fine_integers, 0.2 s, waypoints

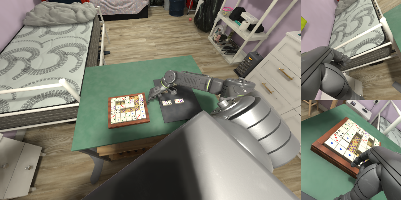R 421 -290 786, -12 6 -99, 45 89 0, 45, tips 13 0 105, 13 78 105, 6 37 62, -8 34 55, -18 32 50. L 433 364 1135, 0 0 -100, -100 0 0, 81, tips 13 10 103, 18 -89 104, 3 -90 105, -11 -90 102, -24 -88 86. Base. Head -35 57. Camera 110 -40 1417, 45 -31 -84, -57 -82 0
42149,-29040,78609,-6906,-29277,-457,4530,1291,-39,10474,1278,7846,10546,567,3656,6221,-799,3378,5512,-1762,3246,4971,43340,36412,113460,22193,-22197,-3,8060,1267,1035,10330,1773,-8905,10425,336,-8955,10525,-1054,-9011,10210,-2367,-8788,8574,0,0,0,-6055,9927

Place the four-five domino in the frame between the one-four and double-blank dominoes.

39884,-34974,77364,-6952,-28891,-526,4529,1286,-37,10476,1282,7864,10544,568,3658,6232,-801,3380,5516,-1743,3248,4982,43349,36426,113455,22194,-22193,-5,8060,1267,1035,10330,1773,-8905,10425,336,-8955,10525,-1054,-9011,10210,-2367,-8788,8574,-2,12,3,-6049,9925
